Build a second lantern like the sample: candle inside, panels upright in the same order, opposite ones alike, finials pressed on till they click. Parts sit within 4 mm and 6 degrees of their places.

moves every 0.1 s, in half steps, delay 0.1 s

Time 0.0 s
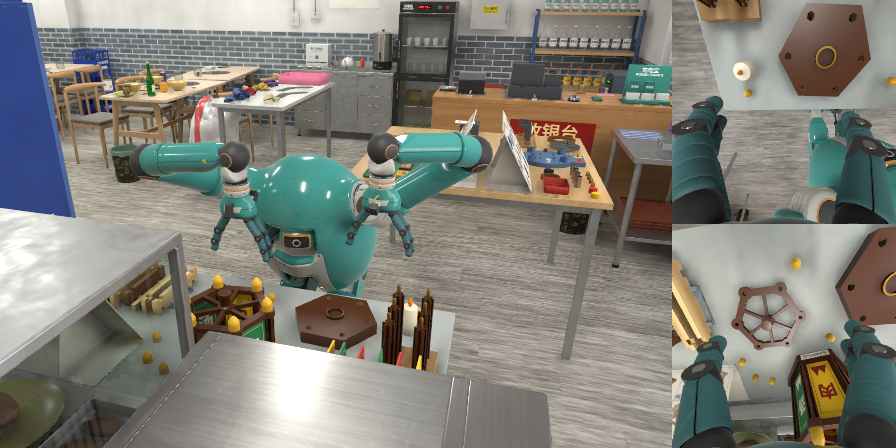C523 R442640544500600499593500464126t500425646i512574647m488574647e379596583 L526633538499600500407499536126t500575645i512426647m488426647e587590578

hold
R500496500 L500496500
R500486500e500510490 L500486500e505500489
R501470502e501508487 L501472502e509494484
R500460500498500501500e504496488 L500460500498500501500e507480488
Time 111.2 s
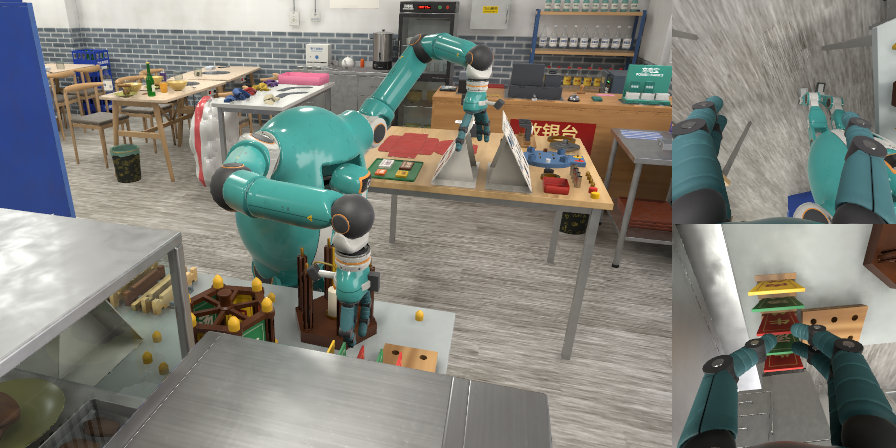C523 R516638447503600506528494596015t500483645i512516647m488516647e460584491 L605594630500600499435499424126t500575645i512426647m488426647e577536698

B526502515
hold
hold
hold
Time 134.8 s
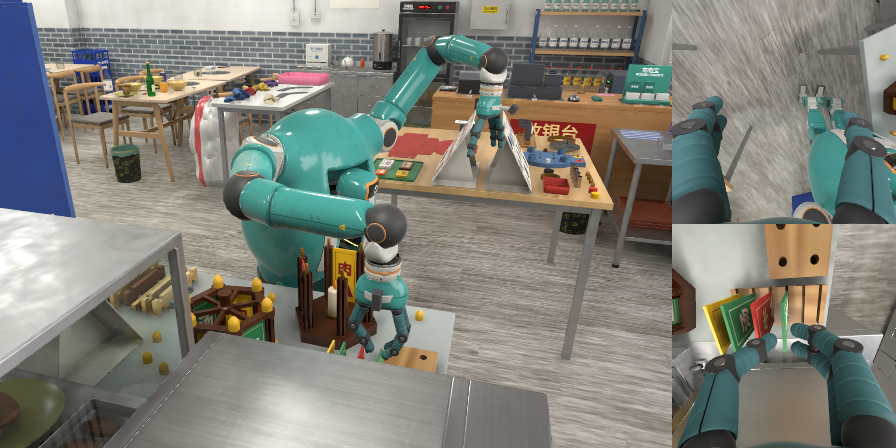C523 R518641446500600500596500471015t500484646i512515647m488515646e457586489 L605594617500600499430499429126t500575645i512426647m488426647e580537687

hold
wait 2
R501510502
R504520502
R506524501
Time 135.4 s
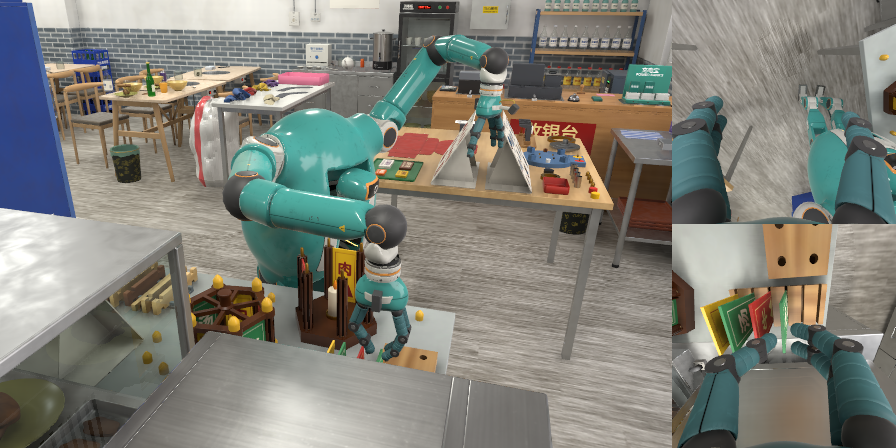C523 R518642447500600500596500471015t500484646i512515647m488515646e457586489 L605594617500600499430499429126t500575645i512426647m488426647e580537687

R504520499
R504518499
R506518498
R506518498
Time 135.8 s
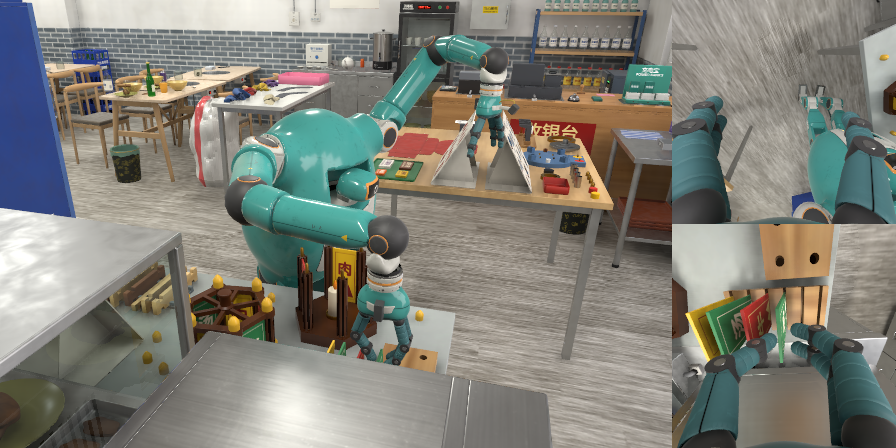C523 R519647446500600500596500471015t500484646i512515647m488515646e458589489 L605594617500600499430499429126t500575645i512426647m488426647e580536687

R503516501
R500510500
R500504500
hold
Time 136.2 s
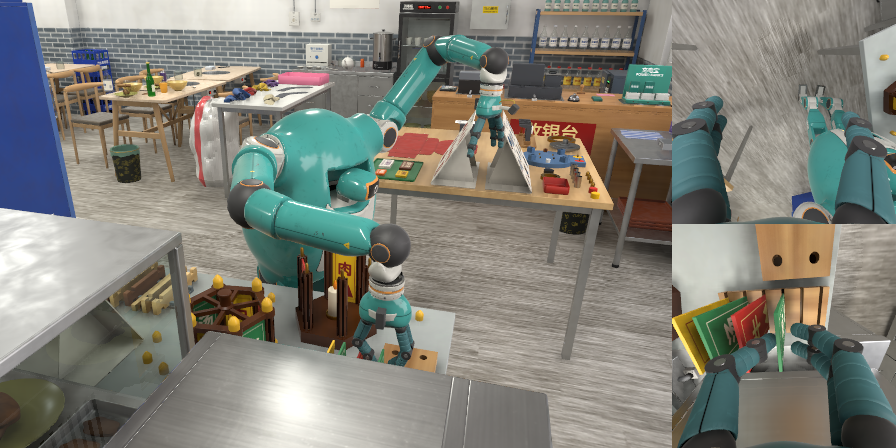C523 R520650446500600500596500471015t500484646i512515647m488515646e458590489 L605594617500600499430499429126t500575645i512426647m488426647e580537687

hold
Rt500505500i500496500m500496500
Rt500506500i500495500m500495500
Rt500506500i500495500
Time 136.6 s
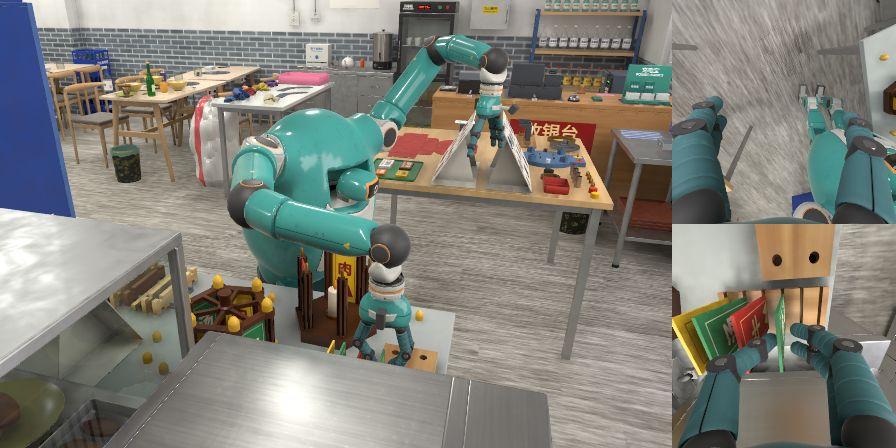C523 R520650446500600500596500471009t500487646i512513647m488513647e458590489 L605594617500600499430499429126t500575645i512426647m488426647e580537687

Rt500506500i500495500m500495500
Rt500506500i500495500m500495500
Ri500495500m500495500
Rt500507497i500495498m500495498
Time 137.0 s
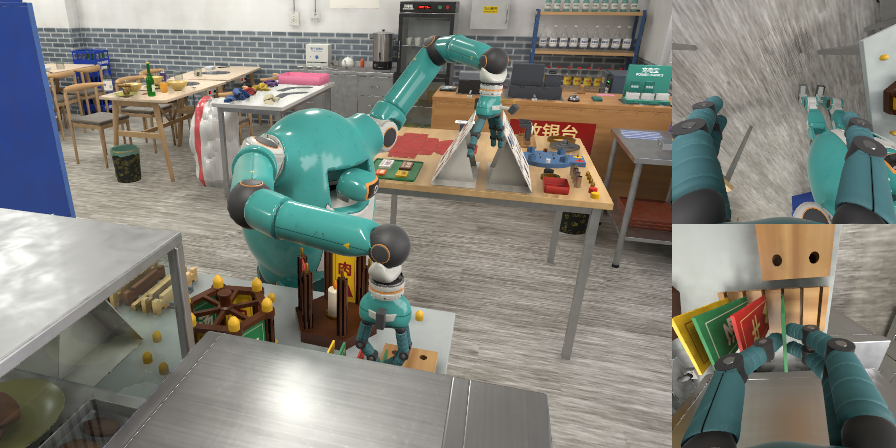C523 R520650446500600500596500471001t500491647i512509647m488509647e458590489 L605594617500600499430499429126t500575645i512426647m488426647e580536687

Rt500519489i500486493m500486493
Rt500530480i500477487m500477487
Rt500532477i500475485m500475485
R500496500t500532478i500474485m500474485
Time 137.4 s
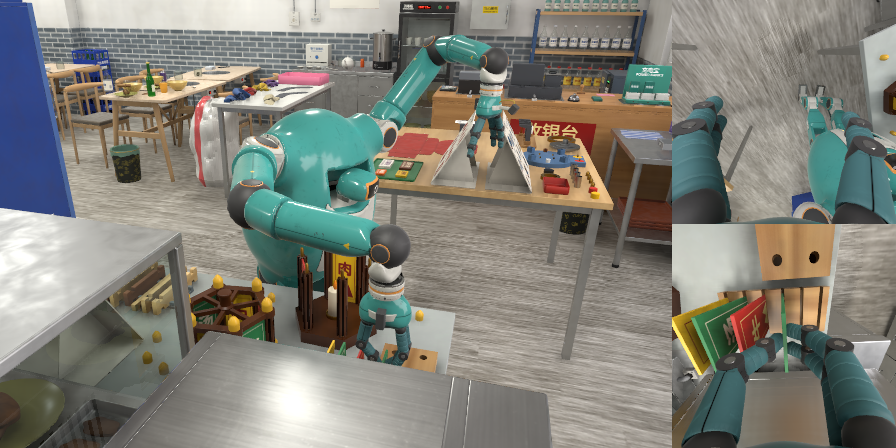C523 R520650446500600500596500471000t500494645i512508646m488508646e458590489 L605594617500600499430499429126t500575645i512426647m488426647e580537687

R500482500t500531478
R500464500e501478502
R501450504e501470502
R502442513
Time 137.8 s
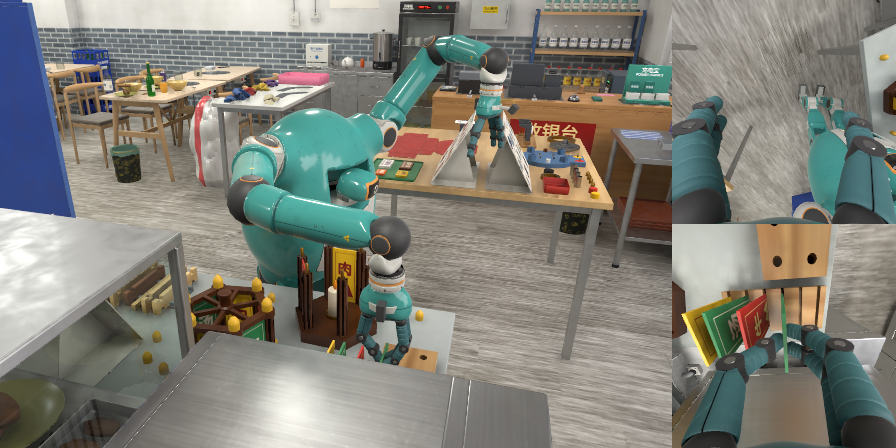C523 R520643447500600500596500471000t500494645i512508646m488508646e458586489 L605594617500600499430499429126t500575645i512426647m488426647e580536687

R504448541
R505452572
R508464594
R509474603
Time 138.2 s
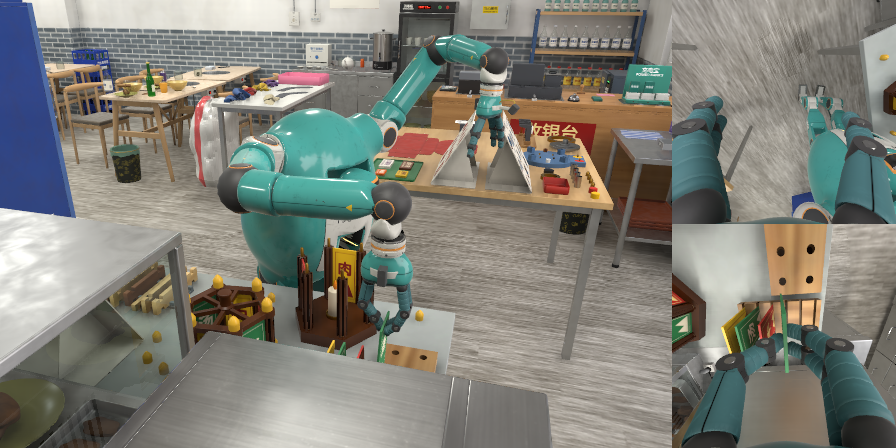C523 R521633461500600499596500471000t500494645i512508646m488508646e452581490 L605594617500600499430499429126t500575645i512426647m488426647e580536687

R507486596
R508492586e487488502
R506498566e496490501
R505498543
